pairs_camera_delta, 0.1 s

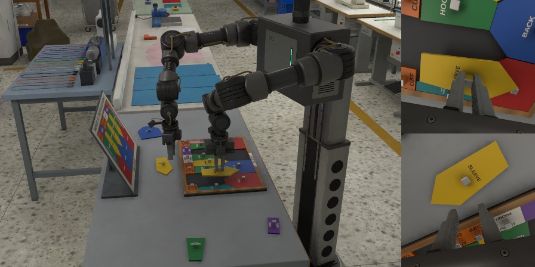R -123 90 1923, 2 91 42, 14 -42 89, 31. L 75 137 1804, 2 91 42, 99 -6 9, 12. Base. Camera 955, -2 -91 -42

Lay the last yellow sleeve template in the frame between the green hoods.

R: position x=-29 y=+4 z=+12 rotation rx=-0.3 ry=-14.8 rz=-6.7 | L: position x=-23 y=-3 z=+29 rotation rx=+0.2 ry=+0.5 rz=+0.3 grip=-12 | base forward=+0 left=+0 turn_left=+0.0
